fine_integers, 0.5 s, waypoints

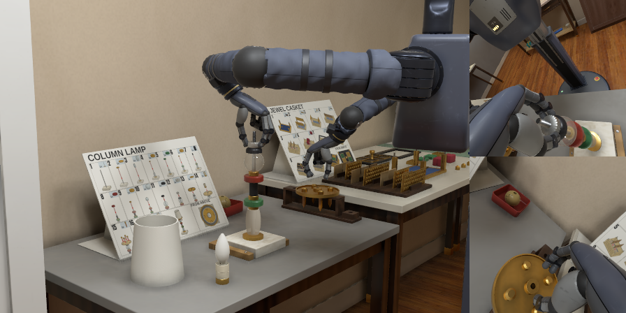R 449 -296 132, 0 0 -100, 99 -15 0, 43, tips 15 18 125, 24 76 125, 6 76 125, -10 40 66, -21 39 60. L 484 123 297, 0 -1 -100, 95 32 -1, 25, tips 15 -27 124, 24 -65 125, 7 -67 125, -10 -43 56, -22 -42 51. Base. Camera -208 1562 560, 45 -87 -19, -89 -46 0
44946,-29582,13179,23838,20426,15,4343,1532,1777,12457,2362,7619,12536,627,7621,12508,-971,4049,6631,-2122,3929,5999,48380,12252,29714,18271,25513,-160,2454,1542,-2686,12392,2449,-6533,12533,655,-6747,12540,-985,-4305,5576,-2172,-4160,5096,0,0,0

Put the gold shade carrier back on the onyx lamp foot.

44926,-29597,13165,23839,20431,23,4383,1545,1752,12460,2361,7681,12533,625,7627,12504,-972,4048,6638,-2101,3932,6008,48345,12166,29667,25176,18809,7,958,1477,-4377,11909,2306,-5797,12333,628,-5868,12226,-1000,-4247,5596,-2125,-4137,5117,4,-1,-5
